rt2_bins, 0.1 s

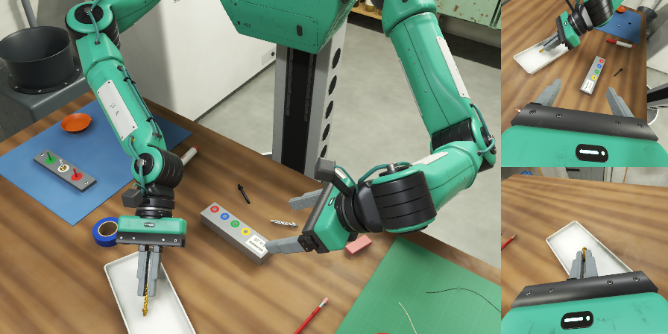R 817 114 29, 74 35 -57, 44 -90 1, 5. L 657 291 134, 5 -77 -64, -100 -7 0, 90. Camera 1120 484 734, -63 -35 -69, -49 87 0

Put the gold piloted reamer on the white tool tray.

0 127 128 126 128 128 128 242 128 128 128 128 128 128 47
